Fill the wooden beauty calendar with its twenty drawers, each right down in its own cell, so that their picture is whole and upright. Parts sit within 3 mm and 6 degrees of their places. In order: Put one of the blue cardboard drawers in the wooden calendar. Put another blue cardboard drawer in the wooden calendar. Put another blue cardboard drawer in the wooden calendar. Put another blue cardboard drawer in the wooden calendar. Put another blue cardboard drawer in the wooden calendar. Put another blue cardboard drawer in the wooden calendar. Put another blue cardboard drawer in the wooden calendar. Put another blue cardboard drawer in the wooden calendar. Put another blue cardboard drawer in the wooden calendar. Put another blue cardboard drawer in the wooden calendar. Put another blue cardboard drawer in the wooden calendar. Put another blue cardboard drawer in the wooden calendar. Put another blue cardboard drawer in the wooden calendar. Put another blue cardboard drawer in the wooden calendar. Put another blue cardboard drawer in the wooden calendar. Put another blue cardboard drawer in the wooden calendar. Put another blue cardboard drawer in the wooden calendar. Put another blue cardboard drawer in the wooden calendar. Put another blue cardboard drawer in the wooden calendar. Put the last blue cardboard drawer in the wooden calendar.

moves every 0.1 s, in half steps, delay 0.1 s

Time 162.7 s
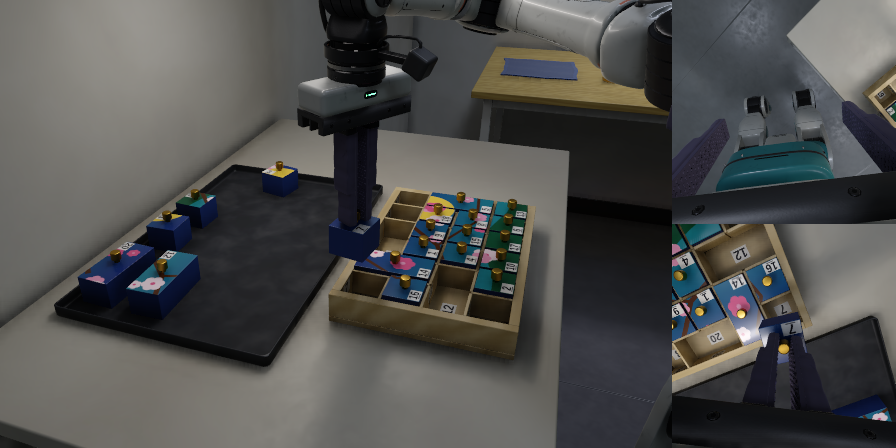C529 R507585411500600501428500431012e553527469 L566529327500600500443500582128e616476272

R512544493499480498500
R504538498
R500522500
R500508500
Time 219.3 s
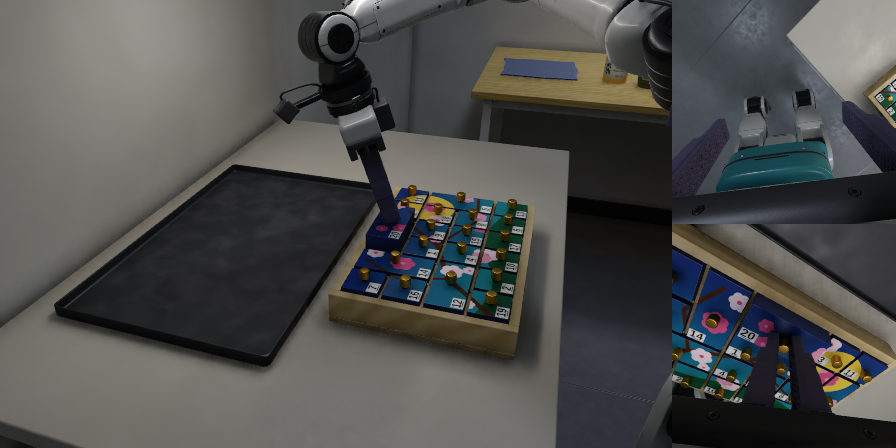C529 R520599441533594503493499600013e563517472 L566529327500600500443500582128e616475272

R500512500
R500510500
R500510500
R500510500
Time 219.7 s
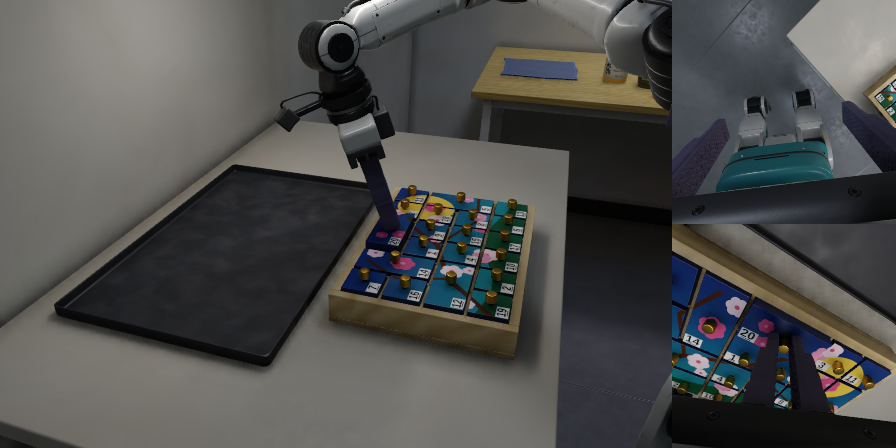C529 R520601441533594503494499600013e562517472 L566529327500600500443500582128e616475272

R500512500
R500512500
hold
hold
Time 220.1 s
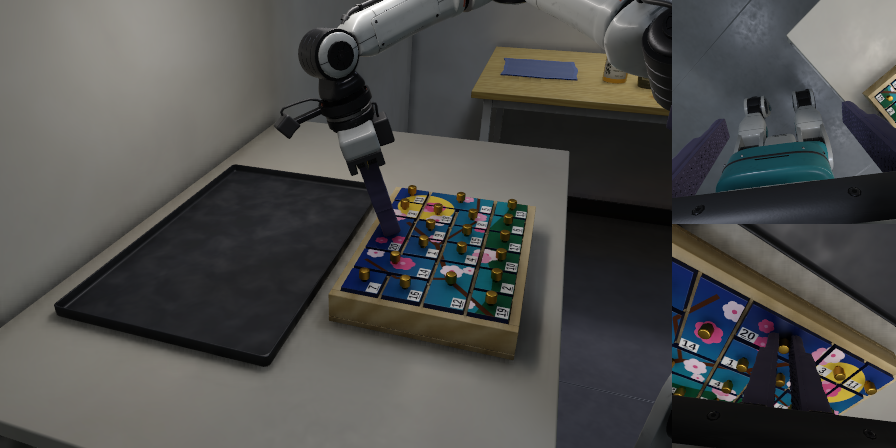C529 R520603441533594503493499600013e562517472 L566529327500600500443500582128e616475272

R500500500
hold
hold
hold
R500500500500500500519
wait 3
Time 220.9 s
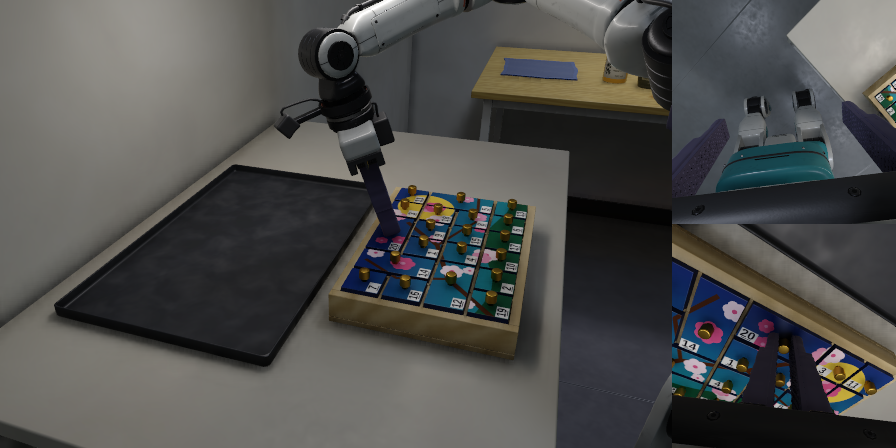C529 R520603441533594503493499600032e562517472 L566529327500600500443500582128e616475272

R500494500
R500480500
R500458500
R500428500
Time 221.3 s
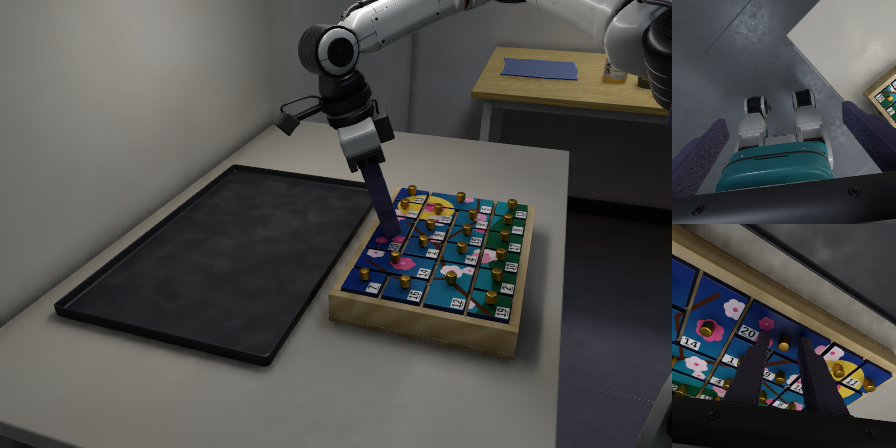C529 R520600441533594503493499600032e563517472 L566529327500600500443500582128e616475272

R503406501499500503512
R505396502
R509394504499500503500e524464498
R513394507499500507500e535454497
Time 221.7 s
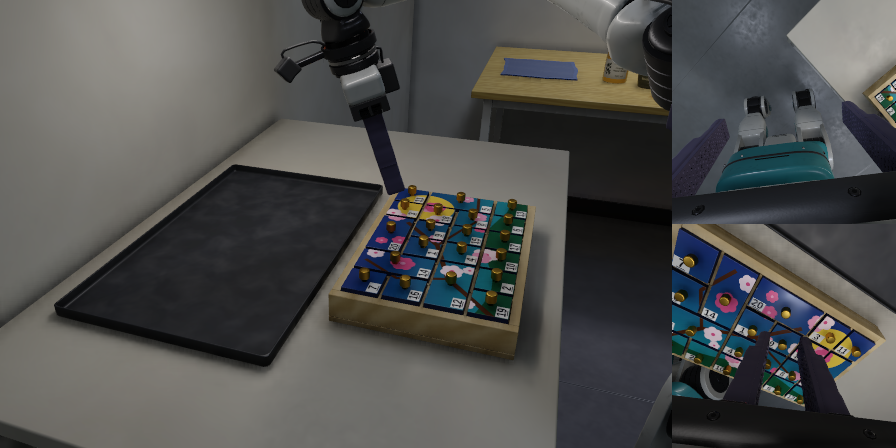C529 R520580441531595502493500600039e568512473 L566529327500600500443500582128e616475272

R520402512499500512500
R530426518498500517500
R539456522497500524500
R545482526497500529500
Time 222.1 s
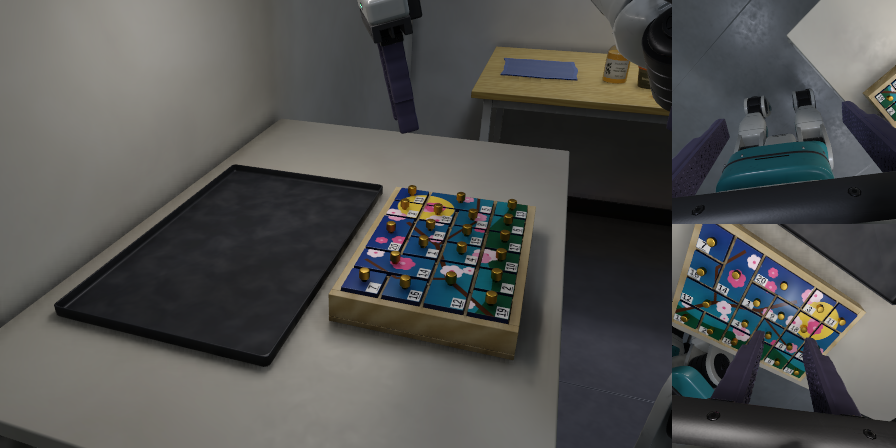C529 R526561444520598502493500600044e584506474 L566529327500600500443500582128e616475272

R544496524497500529500
R534500518498500522500
R520502512498500513500
R507502505
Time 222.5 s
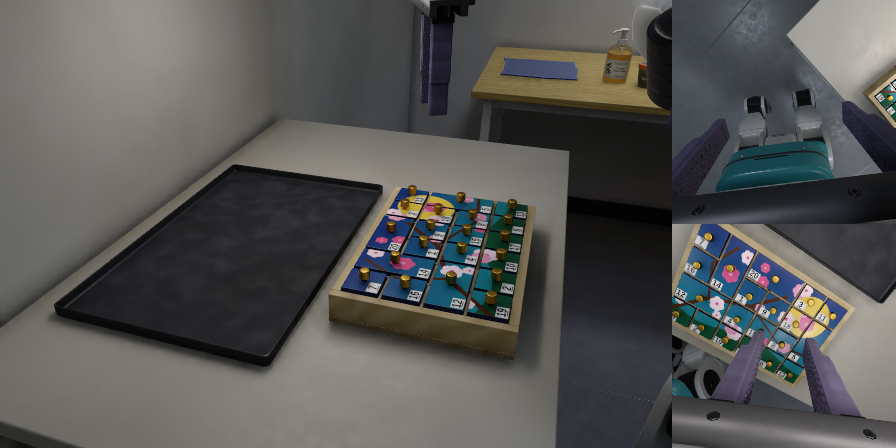C529 R534560449501600500493500600044e603509475 L567529327500600500443500582128e616475272

hold
hold
hold
hold
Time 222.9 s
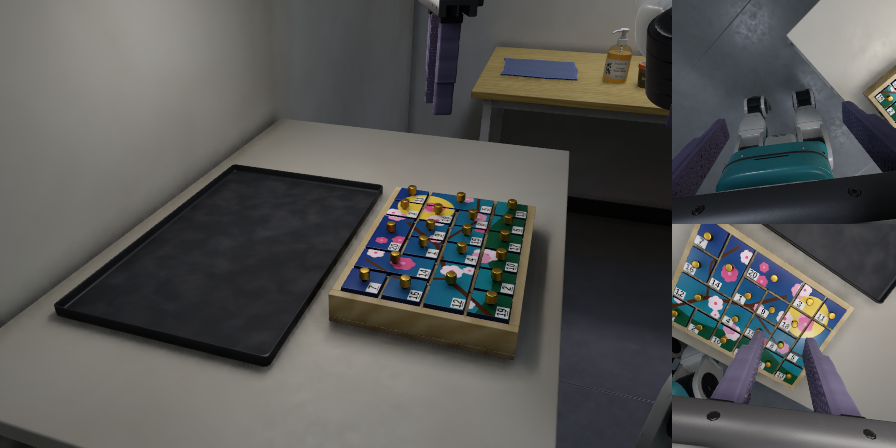C529 R535560449500600499493501600044e604509475 L566529327500600500443500582128e616475272

hold
hold
hold
hold
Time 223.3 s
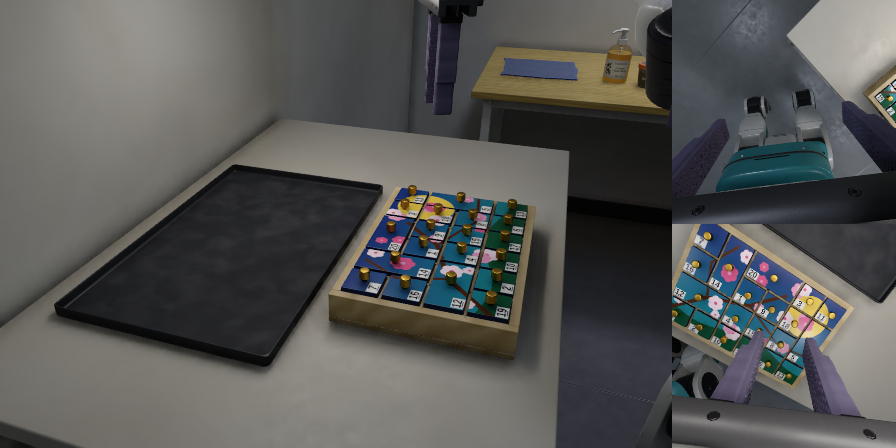C529 R535560449500600499493501600044e604509475 L566529327500600500443500582128e616475272

hold
hold
hold
hold
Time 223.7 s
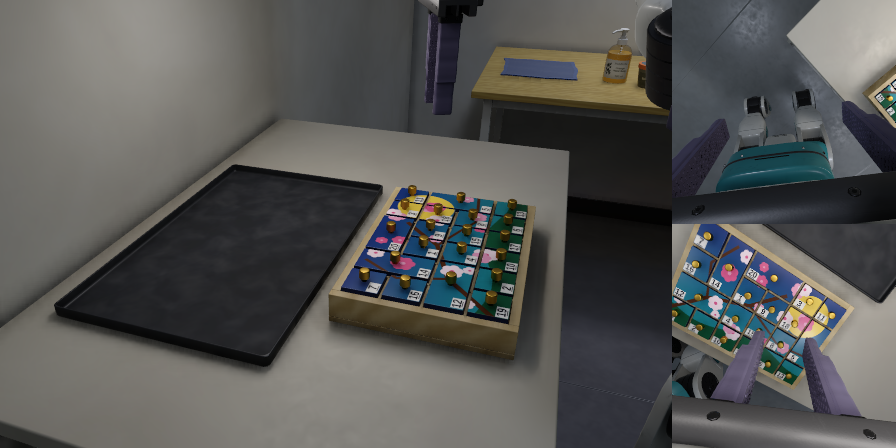C529 R535560449500600499493501600044e604509475 L566529327500600500443500582128e616475272

done
